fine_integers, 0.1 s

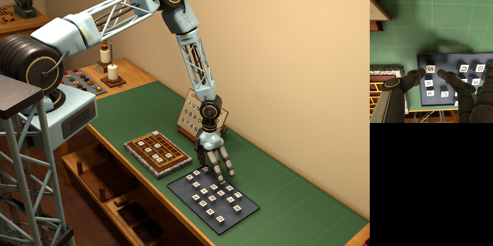R 595 -328 60, -2 -4 -100, -46 -89 4, 27, tips 0 -26 176, 30 124 157, 0 24 178, -30 125 157. Camera -579 -743 1094, 76 34 -56, 44 -90 5
59546,-32798,6007,30124,-7316,-222,2737,0,-2638,17596,3034,12421,15707,0,2430,17799,-3034,12457,15701

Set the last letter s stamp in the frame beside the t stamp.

59538,-32662,4591,30098,-7476,-234,2767,0,-2630,17604,3034,12402,15714,0,2444,17779,-3034,12373,15792
